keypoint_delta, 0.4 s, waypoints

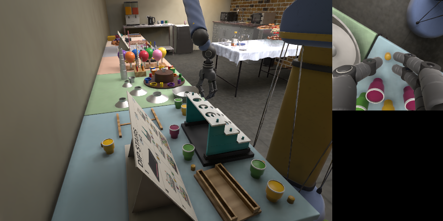R 235 483 1087, 0 100 1, 64 1 -77, 21, tips 0 -22 176, 15 21 178, -15 21 178. Base. Camera 543, -1 47 88, 100 3 0

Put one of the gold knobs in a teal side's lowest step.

R498529504503500494497500501t500500501i500501500 B500500500
